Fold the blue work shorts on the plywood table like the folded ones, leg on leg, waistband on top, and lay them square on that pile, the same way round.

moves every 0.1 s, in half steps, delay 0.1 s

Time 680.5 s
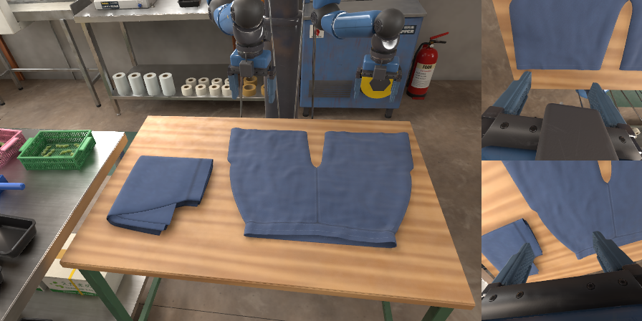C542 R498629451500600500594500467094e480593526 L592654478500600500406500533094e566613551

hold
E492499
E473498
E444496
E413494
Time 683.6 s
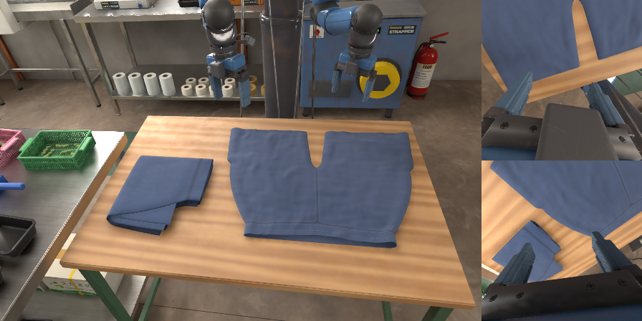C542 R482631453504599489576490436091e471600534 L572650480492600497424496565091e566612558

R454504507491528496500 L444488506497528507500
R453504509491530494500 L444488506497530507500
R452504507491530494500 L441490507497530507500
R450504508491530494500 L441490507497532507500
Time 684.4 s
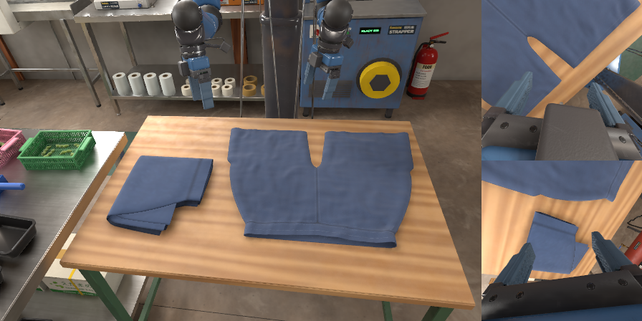C542 R460633457504597475538475411088e464606546 L546645483482598498462495592091e570612559

R445502513493534495500 L437488507497534507500
R445500515494534493500 L436488509497534507500
R444500516494534493500 L436488509496534509500
R443500518495534496500 L434488508494534509500
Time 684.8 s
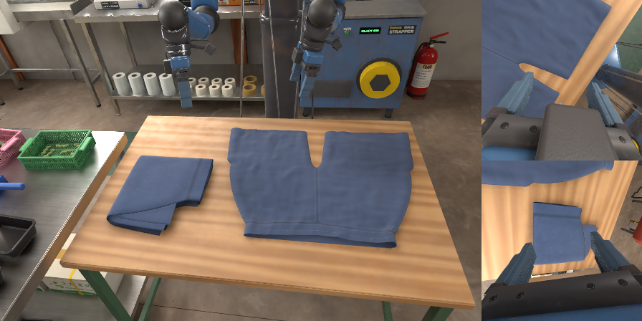C542 R448633460501595469513469406088e461608551 L532643484476597501487496599088e571612555

R443498518495534496497 L434486508495534507497
R444496521496534494497 L436486509497534507497
R444496523498534495500 L436488509496534509500
R442496522498534495500 L436488509496534509500
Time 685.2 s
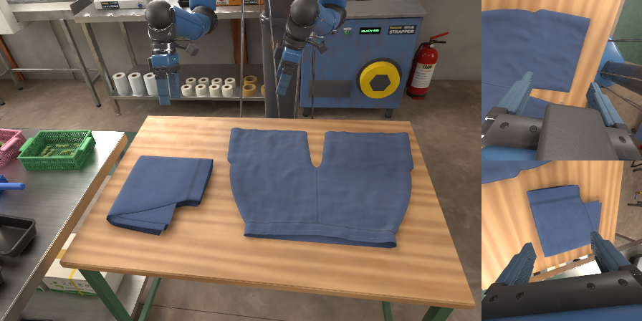C542 R436633464496594466487466407088e459609555 L518640486471596504513499599088e570613549

R443496525499534493500 L437486507497534507500
R445494525500534494500 L439486508497532507500
R445494525500532494500 L438486510494532509500
R445494525500532494500 L438488510495532507500
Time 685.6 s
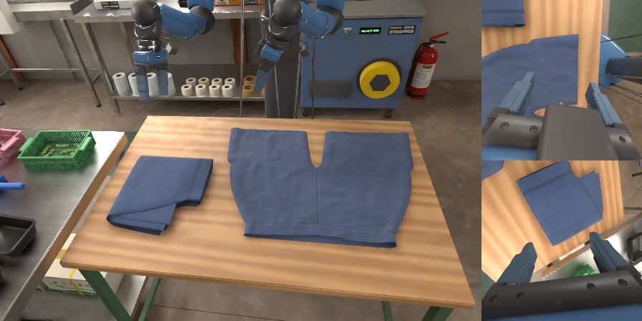C542 R423632469492594467461466414085e456609557 L504637488468594510538503592085e566613542

R447494526500532494500 L441488509497532507500
R447492526500532494500 L441488507497532507500
R448492527500530494497 L443488508497530507497
R448492527500530496500 L445488508497530507500
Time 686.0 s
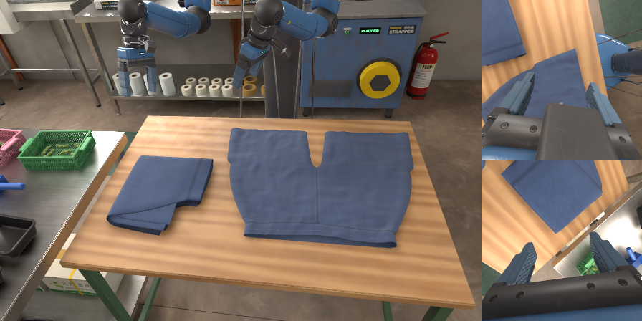C542 R411631475489594469440469426085e453609557 L490635490466593515559509580085e559612536

R450492528500528496500 L447488509495528507500
R453492526500528494500 L447488509495528507500
R455492525502528494500 L450490508497528507500
R456492523502526494500 L452490507498526506500
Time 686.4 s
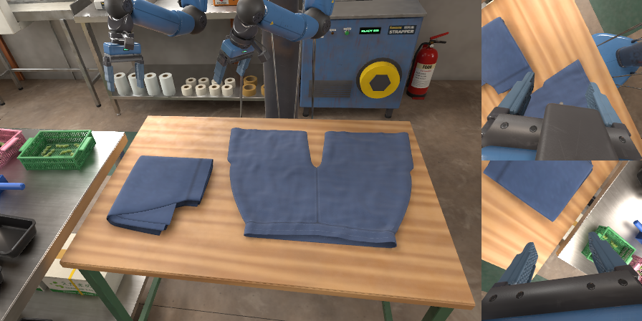C542 R400629481487595471424472442082e449608557 L478632492465592520575514565085e552610530

R458492524500524496500 L455490506498524506496
R461494523500524496500 L457490506498524506500
R461492521501524496500 L458492507496522505500
R464492520501522496500 L461492506496520505500
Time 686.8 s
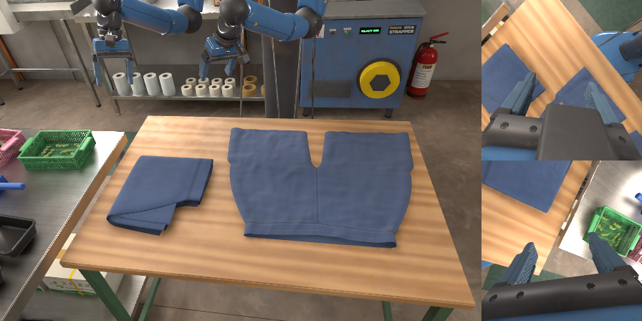C542 R391628486486596474413476458082e445607556 L468630493466590526586519548081e545608526

R466494521500520496497 L465492506498520506500
R468494520500518496497 L468492505499518504500
R473494515501516498497 L471494503499516504500
R484496509500510500497 L481496503
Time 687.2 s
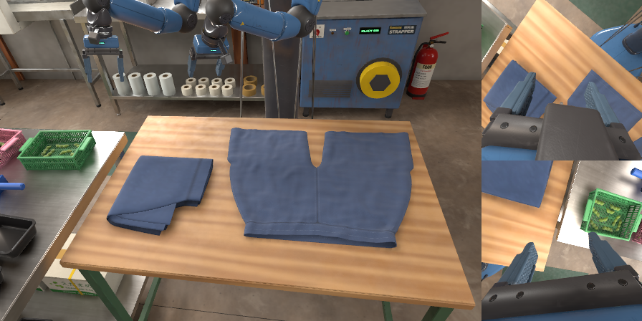C542 R383626491485596477406479472082e441606555 L460629494467590529591522534081e538605523

L495498502499502502500
hold
hold
L500498500500500500500
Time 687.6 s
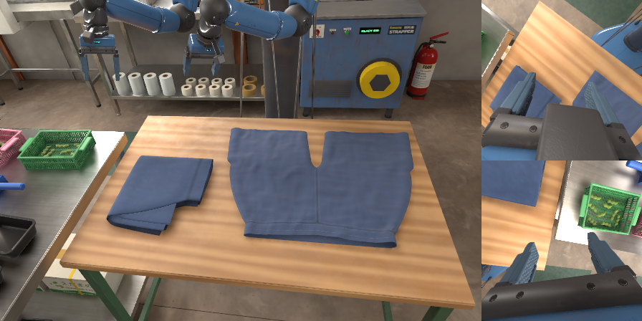C542 R381626492484596478405479476079e440605555 L457628495467590530592524530081e537604522

L500500500
L500500500
hold
hold
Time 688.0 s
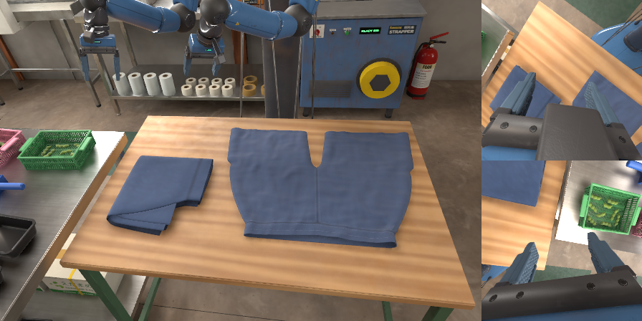C542 R381626492484596478405479476079e441605555 L457628495467590530592524530081e537604522

B500501503
B501504513
B503508526
B505512539
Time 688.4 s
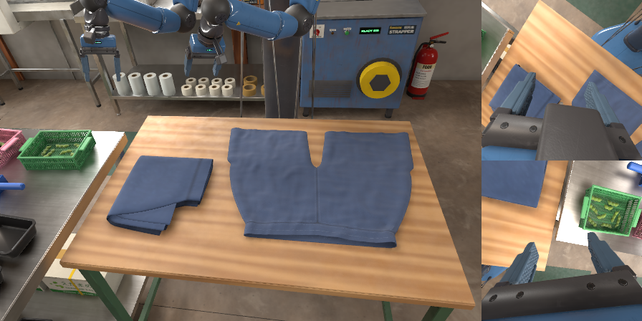C542 R382626489485596477406479474079e442605553 L459628494467590529592524532081e538604522

B506515551
B507518560
B507520567
B507522571
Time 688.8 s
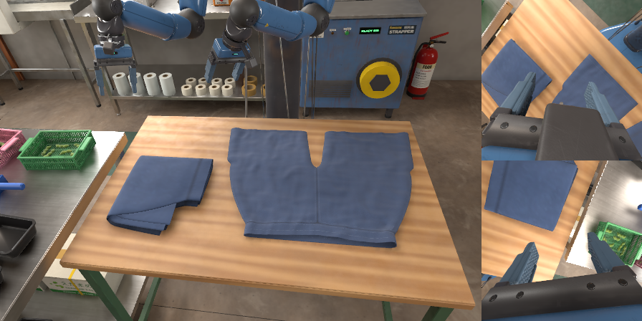C542 R403626465488596475410479461079e452605537 L478628480463590524586523545081e552604520

B507522573
B507521571
B507520568
B506519562
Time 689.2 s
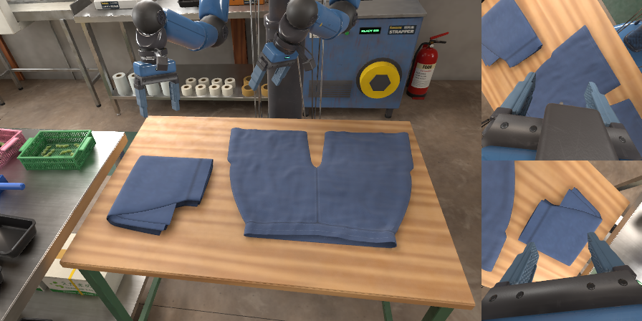C542 R440626435494596474421479442079e472605517 L510628467458590515574524563081e573604522

B506516554
B505512543
B503509530
B501505516
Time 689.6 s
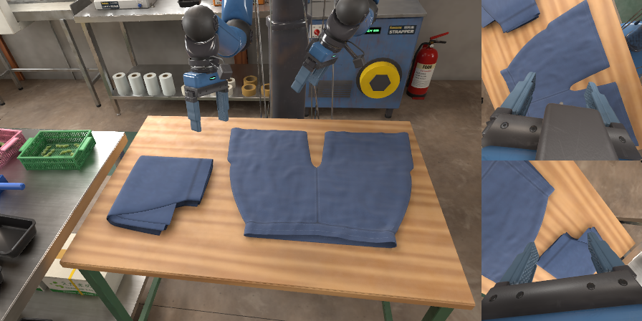C542 R473626419498596473432479430079e489605504 L536628462456590508562524575081e589604526

B501502508
B502503512
B503507524
B504511538
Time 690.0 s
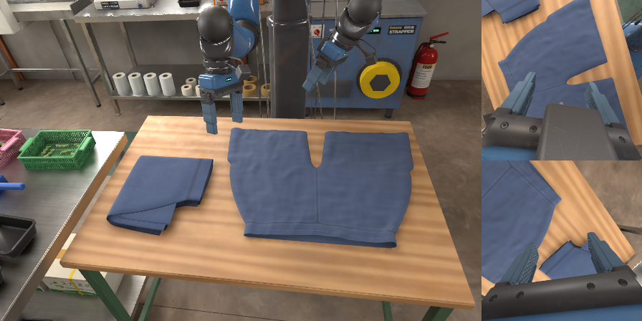C542 R480626416500596473435479427079e494605502 L542628461456590506559524577081e592604528

B506515550
B507519560
B507521567
B507522572
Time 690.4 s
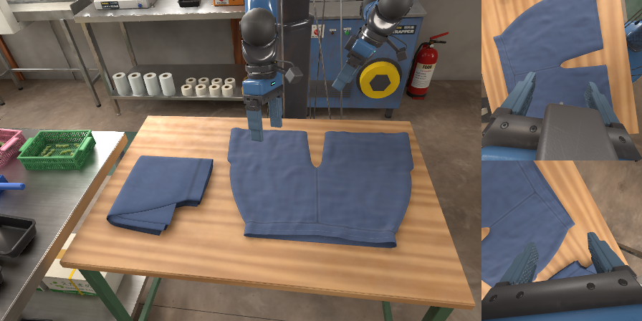C542 R510626407504596473447479418079e511605494 L564628461456590500547523585081e605604534

B507522573
B507521571
B507519568
B506518562
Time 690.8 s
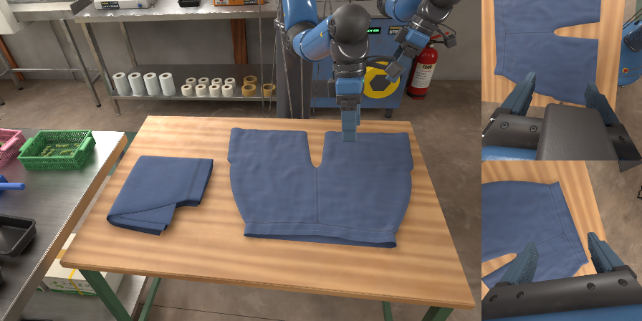C542 R558626402509596474466479408079e539605488 L599628467457590490527524593081e621604548

B505516553
B505512542
B504508530
B502504515
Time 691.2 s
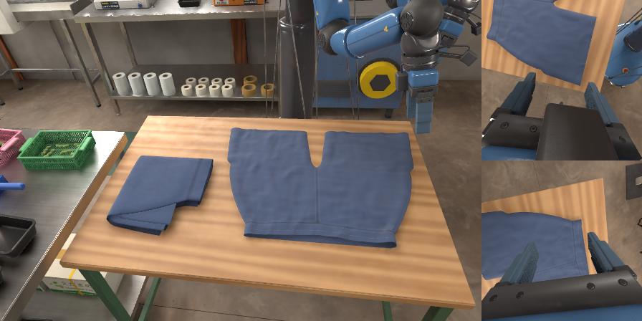C542 R594626406513596476482479404079e561605487 L623628477459590483511524596081e632604560

hold
hold
hold
hold
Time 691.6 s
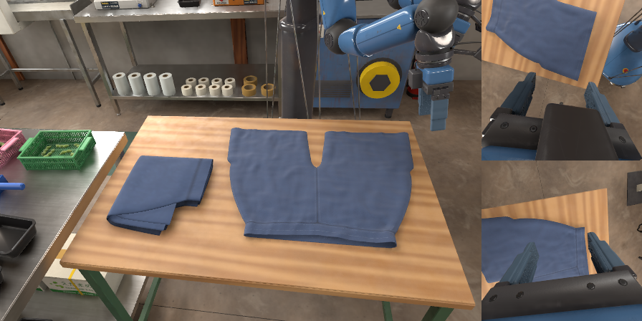C542 R598626407514596477484479404079e564605487 L626628478460590482509524597081e633604562

hold
hold
hold
hold
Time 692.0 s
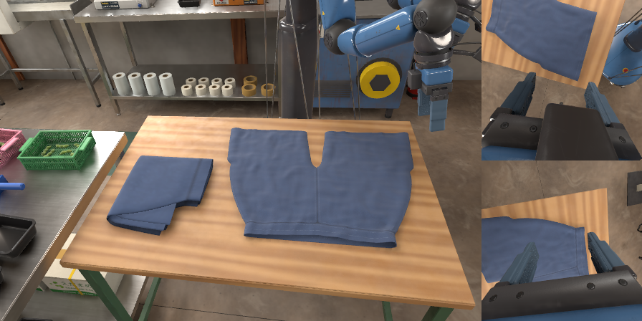C542 R598626407514596477484479404079e564605487 L626628478460590482509524597081e633604562

hold
hold
R500504500 L500504500
R502514502e500516500 L502514502e500516500
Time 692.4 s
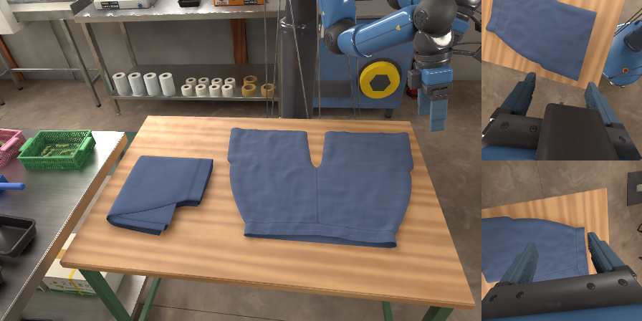C542 R598626407514596477484479404079e564605487 L626628478460590482509524597081e633604562

R500526502e500530500 L502526502e500530500
R500534500e500538498 L500534500e500538498
R500542498e500540500 L498542498e500540500
R500552500e498544504 L498552500e498542504
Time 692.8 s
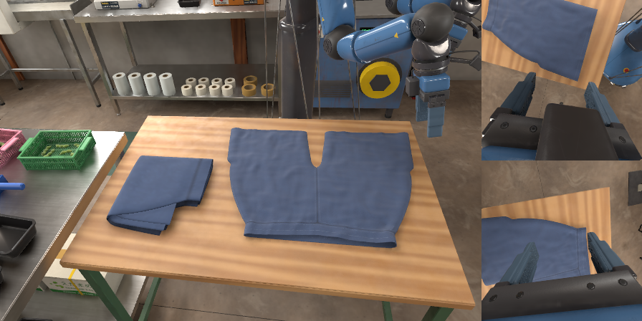C542 R598631407514596477484479404079e564611487 L626634478460590482509524597081e633610562

R500550500e498542504 L500550500e500542504
R500542500e500540500 L500542500e500540500
R500536500e500540500 L500538502e500540500
R500538502e500540500 L500538502e500540500
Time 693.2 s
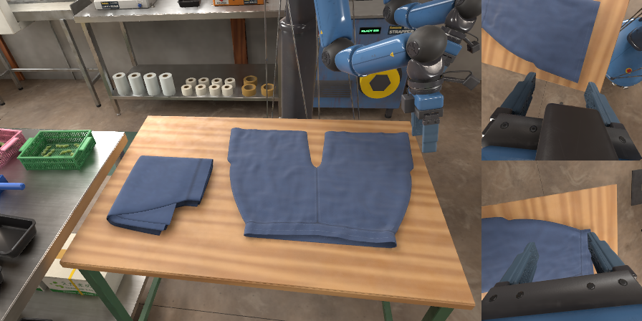C542 R598642407514596477484479404079e564620488 L626645478460590482509524597081e633619562

R500538500e500540500 L500538500e500540500
R500538500e500540500 L500538500e500540500
R500538500e500540500 L500538500e500540500
R500540500e500540500 L500540500e500540500
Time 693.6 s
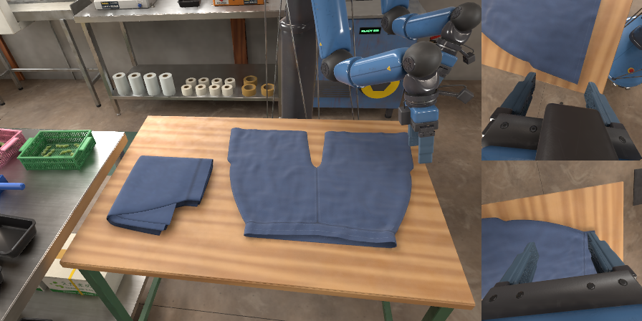C542 R598651407514596477484479404079e564629488 L626653478460590482509524597081e633628562

R500538500e500540500 L500538500e500540500
R500538500e500540500 L500538500e500540500
R500538500e500540500 L500538500e500540500
R498538502e500540500 L500540500e500540500
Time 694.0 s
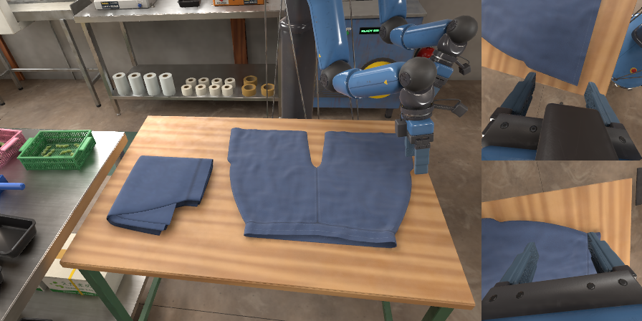C542 R598660407514596477484479404079e564638488 L626662478460590482509524597081e633637562

R498538502e500540500 L500538500e500540500
R500540500e500540500 L500538502e500540500
R500538500e500540500 L500538502e500540500
R500538500e500540500 L500540500e500540500
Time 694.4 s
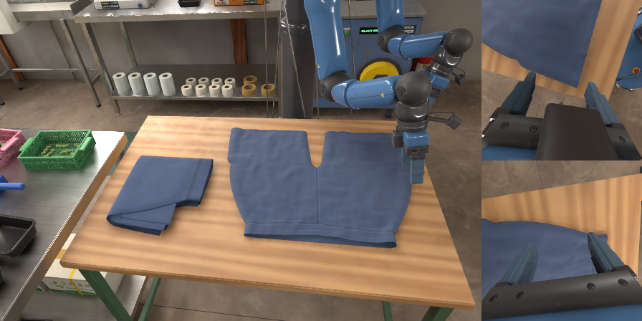C542 R598669407514596477484479404079e564647488 L626671478460590482509524597081e633646562

R500540500e500540500 L500540500e500540500
R500536500e500540498 L500534500e500540498
R500526500e502538494 L498526500e500538496
R500514500e502524496 L498514500e500524496
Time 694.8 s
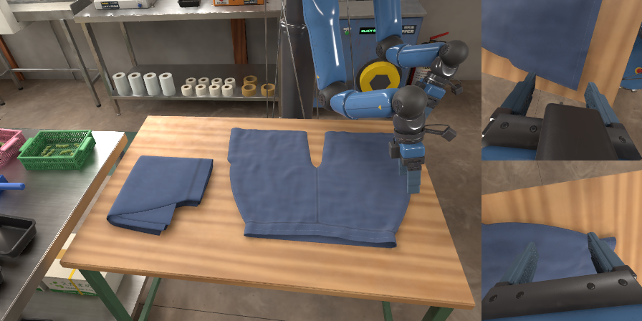C542 R598677407514596477484479404079e564656488 L626680478460590482509524597081e633655562

hold
hold
L500502502
hold
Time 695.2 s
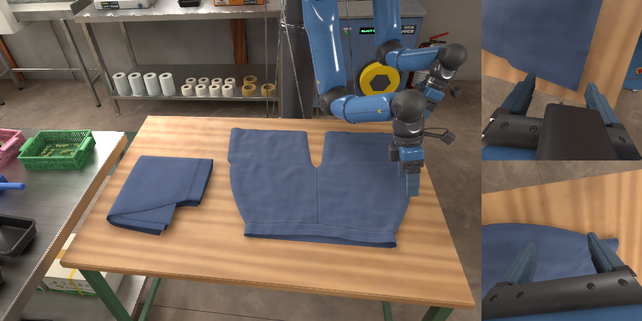C542 R598679407514596477484479404079e564659487 L626681478460590482509524597081e633658562

hold
R494502494502502504500 L500504498502500500500
R488504488506504510500 L498508498504500500497
R485506482508506512500 L498512496506502500500
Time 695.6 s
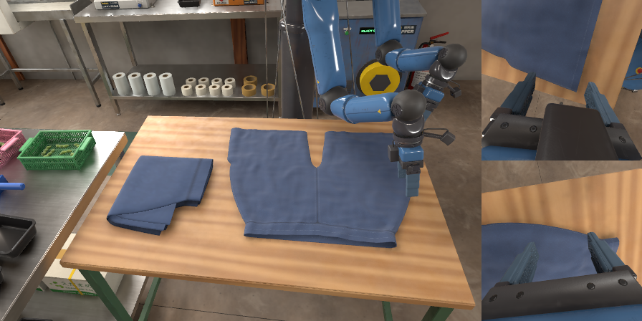C542 R598679406513597477484479404079e564658486 L626682478460590482509523597081e633657561

R483508479508506512500 L498514496506502500500
R481508477510506514500 L498514496506500500500
R479508477511506516497 L498512496508500498500
R477510477511508518500 L498514496508502498500
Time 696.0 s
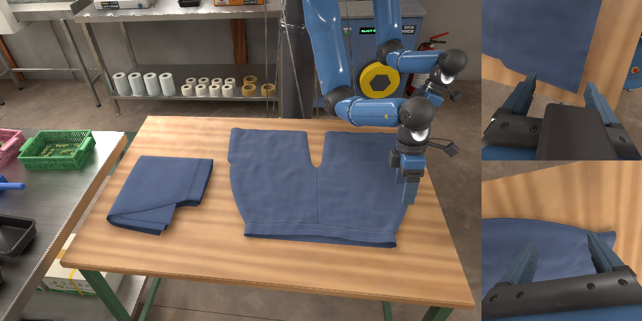C542 R594681402503599484481485403079e566655480 L626685477460591487510519598078e633656559

R477512475511508518500 L498516496508502500497
R477514473511508518500 L498516496508502500500
R475516473513508518500 L498514496508502500500
R477520473513508518500 L496516496508500500500
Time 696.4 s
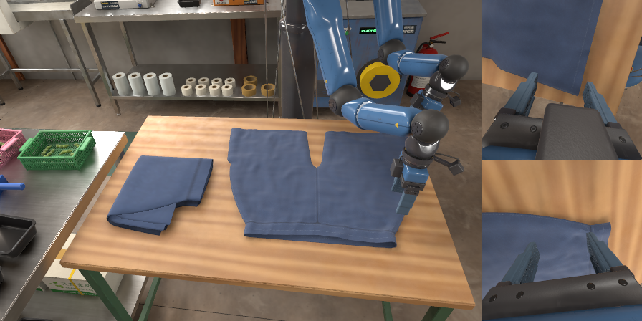C542 R589684396489599493477490403076e569650472 L625688476460592493511512599075e633655556

R477520475511508518496 L496516496508500500500
R479522475511508518500 L498514496508502500500
R479522477511508516500 L500514496508502498496
R481520479509506516500 L498514496506500498500
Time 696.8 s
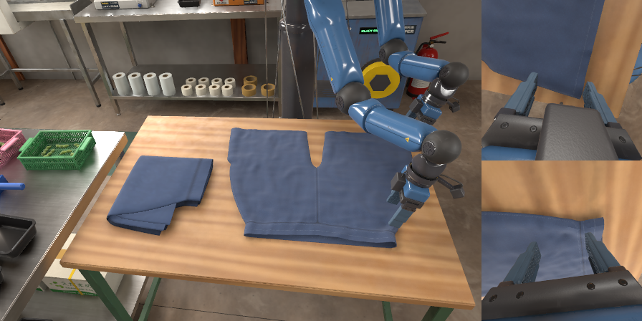C542 R584688390475597503472496404072e572642463 L624691475460592499512506599075e633653553

R483518479508506514500 L498510496506500500495
R485516482506506512500 L498510496506502500500
R488514486506504510497 L498508498504502500500
R492508492504502506497 L500504498502500500500
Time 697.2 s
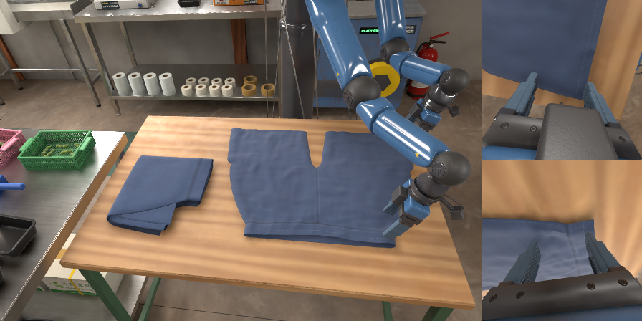C542 R580693386465593511467499405072e574633454 L624694474461592505513501599075e633651550

R498500498500500502497 L500500500
hold
hold
hold
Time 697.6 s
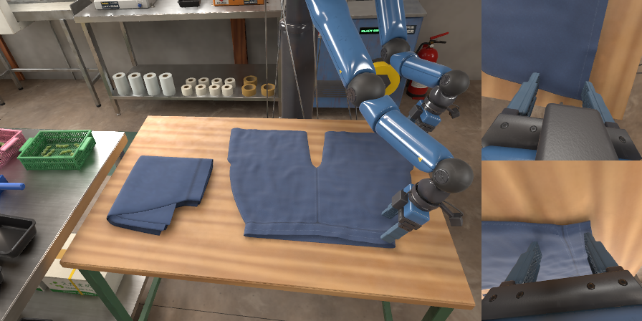C542 R579694385463592513467500406069e575630452 L624695474461592505513500599070e633651549

R500500500
hold
L500500500
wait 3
R500502500 L500500500
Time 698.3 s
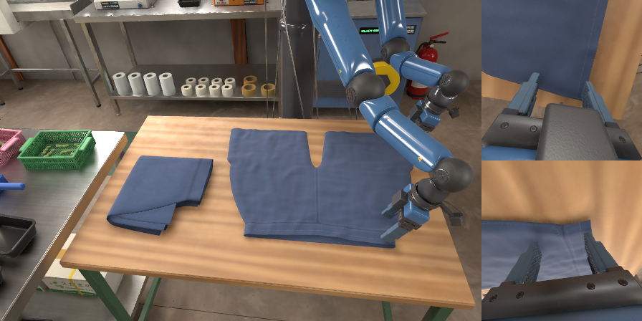C542 R579694385463592513467500406069e575630452 L624695474461592505513500599070e633651549

R500504500 L500504500
R500506500 L500506500
R500508500 L500508500
R500508500 L500508502
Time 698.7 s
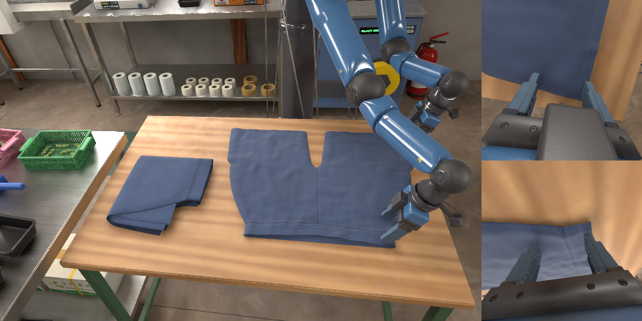C542 R579695385463592513467500406069e575629452 L624696474461592505513500599070e633651549

R500508500 L500506502
R500506502
R500506502 L500502500
R500508500 L500502500
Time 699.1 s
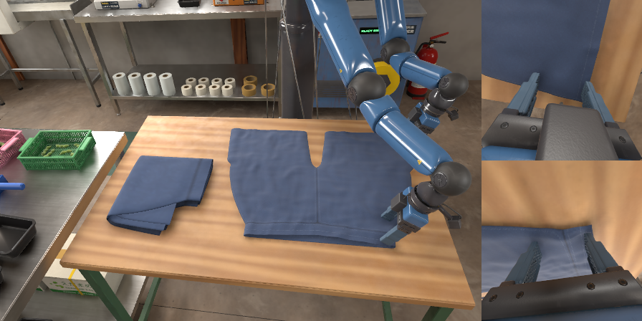C542 R579697385463592513467500406069e575629451 L624697474461592505513500599070e633651550

R500508500 L500502500
R500508502 L500504500
hold
hold
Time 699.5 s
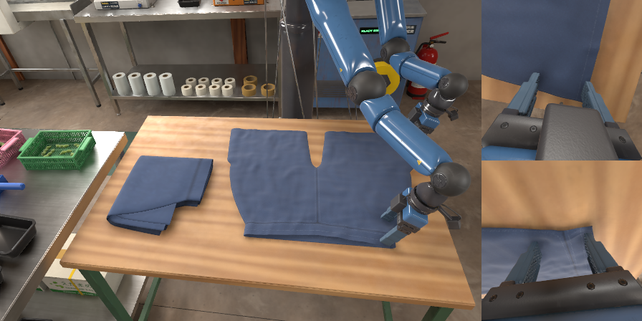C542 R579697385463592513467499406069e575628451 L624697474461592505513500599070e633651549

hold
R498510500502500500494 L500504500500500500493
L500506500
R500508502
hold
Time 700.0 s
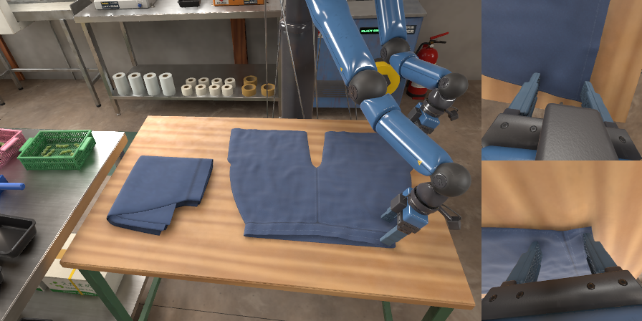C542 R579697385463592513467500406063e575627451 L624697475461592505513500599063e633651549

hold
R500510500
R500510502500500498493 L500506496500500500493
R500510506 L500506494
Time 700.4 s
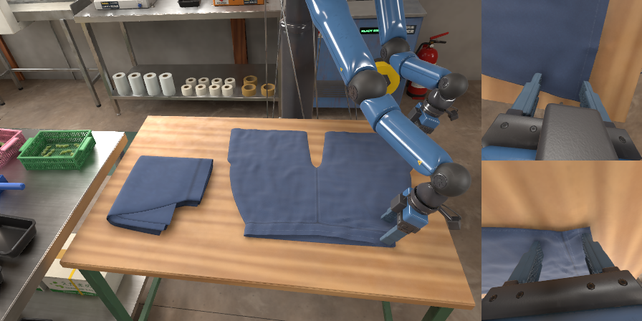C542 R579697385463592513467499406057e575628451 L624697475461592506513499599057e633651549

R500510508502500500494 L498506492498500500494
R502512510 L498506490
R502512510502500500493 L498506492500500500493
R502510510 L498506492
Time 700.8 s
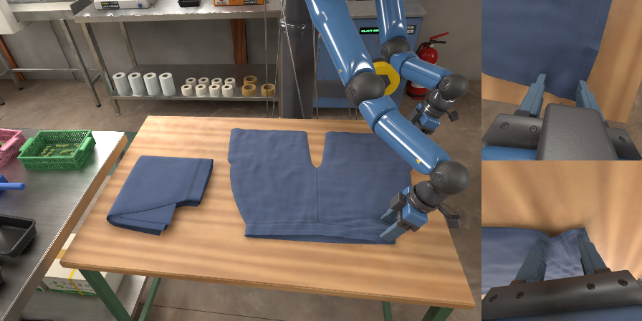C542 R580697386463592512466499406045e575630452 L624697473461592505513500599044e633650548

R502510510502498500494 L498506490500500500494
R502510510 L500508490
R502510510502500500493 L500506492498500500493
R502510510 L498506492
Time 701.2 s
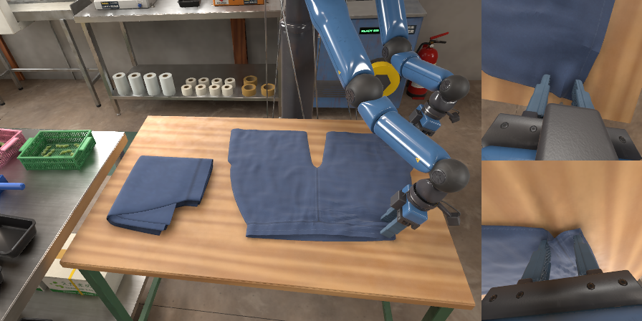C542 R580697387463592512467499406032e575632454 L624697472461592506513499599032e633649547

R502510510502500500494 L498506490500500500494
R502510510 L498508490
R502510510502500500493 L500508490498500500493
R502510510 L500506490
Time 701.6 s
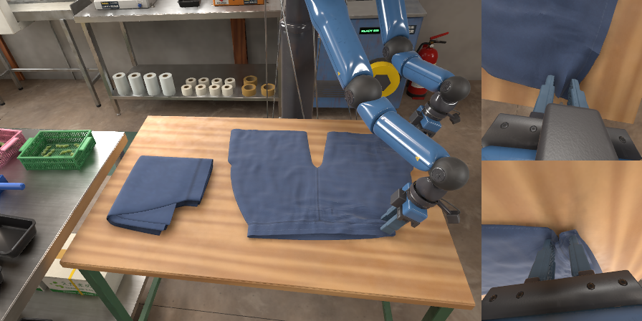C542 R581697389463592512467499406020e575634456 L623697470461592506513499599019e633648545

R502510510502500500493 L498508492500500500493
R502510510 L498508492
R502510510504500500495 L500506492500500500496
R502512510 L500506492
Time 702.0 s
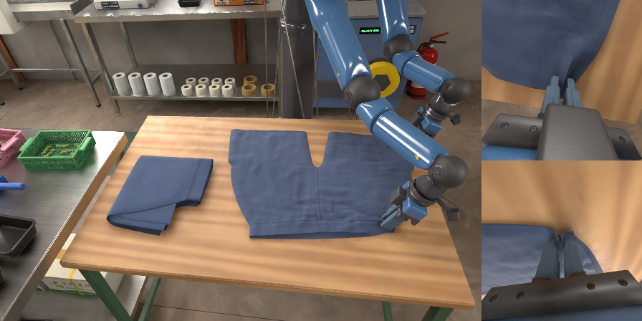C542 R581697390463592512467499406008e575636457 L623697468461592506513499599007e633647544

R502512510 L498508490
R502510512 L498508490
L500506492
R500512506
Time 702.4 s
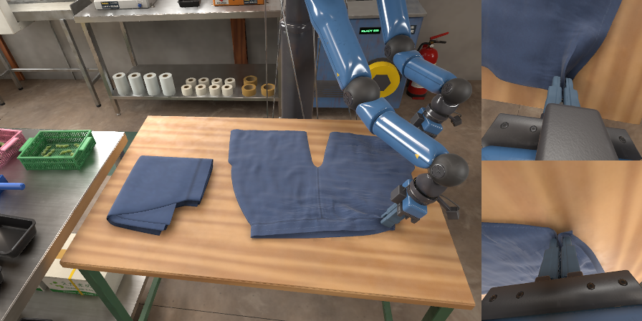C542 R582697392463592512467499406007e575637458 L623697467461592506513499599007e633645542

L500508498
R500510504
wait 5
R500508504498498496500 L494498498496500502500
R498502504496498492500 L490488500494500502500
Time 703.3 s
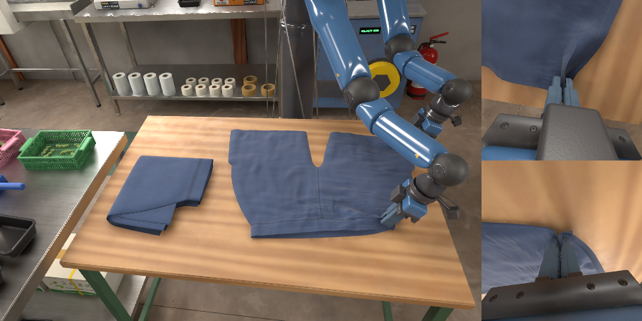C542 R582697392463592513467499406007e575637458 L623697467461592506513499599007e633645542

R496498504496500490500 L486478500492498502495
R496494504494500490500 L484472501492498502500
R496488504494498488500 L484468503492498502500
R494486504492498488495 L484466503490500502500
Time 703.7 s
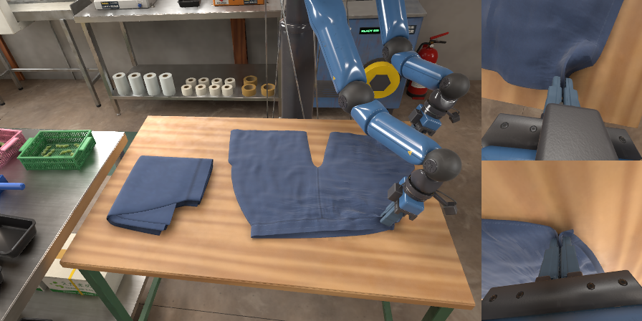C542 R582696392469595508467497406007e572642463 L620693467460592500512505599007e632648545

R494484502492498488500 L482466503490500502500
R496484502492498488500 L480464503490498504500
R496484500490498486500 L480460503490498504500
R496482502490498486500 L480460503490498504500
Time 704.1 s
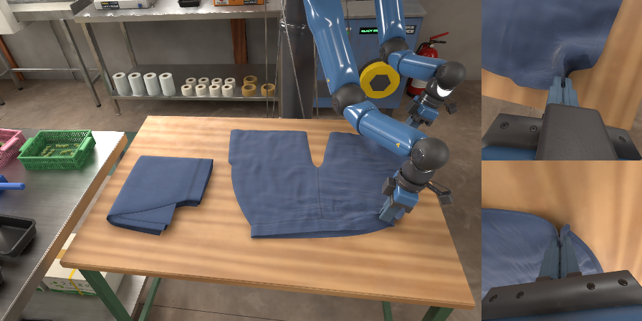C542 R581693393478597501469494405006e569647467 L616685467458591493511512599005e631650548

R494480502490498486500 L478458503488498504500
R494480502489496484500 L476458503488500502500
R494482502489496484500 L476458503488498502500
R494482502488498486500 L476456503488498504500
